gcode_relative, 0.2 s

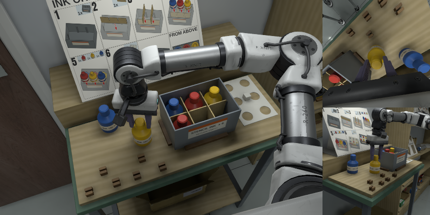R 622 209 106, 0 0 -100, 30 95 0, 38. Camera 199 205 716, 60 -9 -79, -20 -98 -5

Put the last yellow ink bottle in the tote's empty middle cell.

G91 G1 X0.0 Y0.0 Z0.0 A0.0 B0.0 C0.0 S0.0
